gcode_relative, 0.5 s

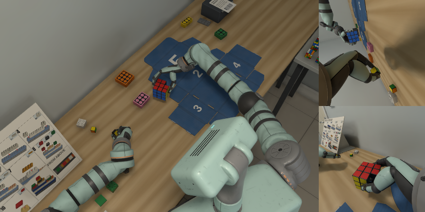R 629 -139 95, -43 56 -71, 79 61 0, 50, tips 12 11 104, 20 73 105, 6 73 105. L 555 110 63, 74 31 -60, -39 92 0, 7, tips 14 -26 104, 14 -52 106, 5 -38 53. Base. Camera -49 247 1185, 47 -26 -84, -49 -87 -1

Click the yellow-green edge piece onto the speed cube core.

T1 G91 G1 X0.3 Y-0.2 Z0.0 A0.1 B0.0 C-0.2 S35.0
T2 G91 G1 X1.3 Y0.0 Z-0.6 A0.0 B0.0 C0.0 S0.0
